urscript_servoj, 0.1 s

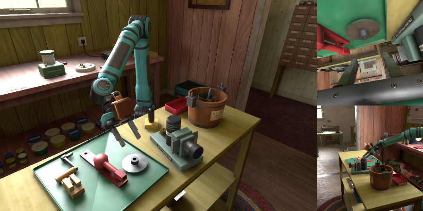R joints 74 0 114 63 48 -91, 385 -599 101, 77 -27 -58, 34 94 1, 56. Camera 758 -1060 556, -43 77 -47, 87 49 1
servoj([1.2859, 0.0018, 1.9914, 1.0979, 0.8352, -1.5900])
rq_move(124)

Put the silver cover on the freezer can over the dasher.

servoj([1.2887, 0.0191, 1.9906, 1.1108, 0.8141, -1.6115])
